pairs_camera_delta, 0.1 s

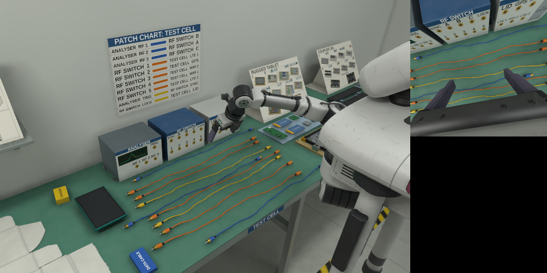R 69 -9 1301, -28 59 75, 78 -31 54, 110. Base. Camera 1666, 2 -85 -52

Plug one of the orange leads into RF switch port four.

position x=-27 y=+10 z=-7 rotation rx=+0.1 ry=-2.9 rz=-1.8 grip=-40 | base forward=+0 left=+0 turn_left=+0.0
